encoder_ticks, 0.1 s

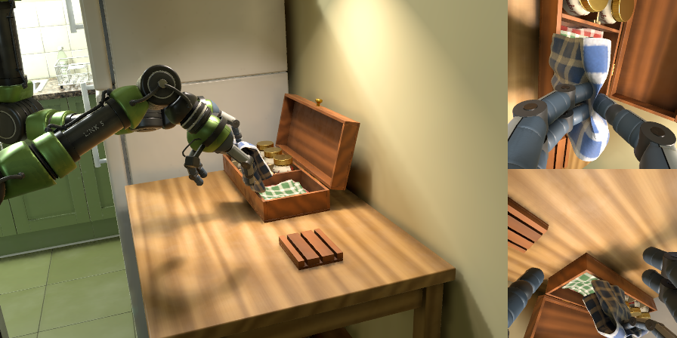R joints -14 -13 127 -19 -71 -119, 467 -121 172, 26 34 -90, -79 62 0, 93, tips 0 -55 145, 12 54 146, -12 55 146. L joints -33 -12 111 -71 -40 -110, 545 74 179, 70 6 -71, 71 6 71, 0, tips 0 8 147, 12 -7 148, -12 -8 148. Torso joints 705. Base. Camera 263 -1073 522, 26 91 -33, 95 -29 -7
1888,1897,3488,1835,1240,691,93,0,-55,145,12,54,146,-12,55,146,1676,1914,3306,1239,1593,795,0,0,8,147,12,-7,148,-12,-8,148,705,0,0,2048

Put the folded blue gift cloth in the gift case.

1888,1897,3488,1835,1240,691,93,0,-55,145,12,55,146,-12,55,146,1711,1961,3267,1266,1617,767,0,0,-26,125,12,19,133,-12,19,133,705,0,0,2048
